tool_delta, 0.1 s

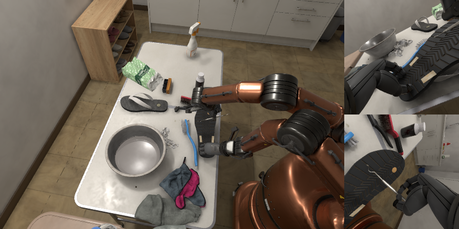R 223 826 626, 41 86 -31, 34 17 92, 0, tips 14 27 90, 17 40 91, 5 38 54, -8 36 48. L 182 908 505, -2 92 40, 100 2 0, 30, tips 13 -18 105, 18 -60 105, 3 -61 105, -10 -61 102. Camera 947, 1 79 61, 100 -1 0

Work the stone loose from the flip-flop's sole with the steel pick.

R501500499t500503499i501495497m500500500r500500500 L499501503499500500501t500499500i500500500m500498500r500500500
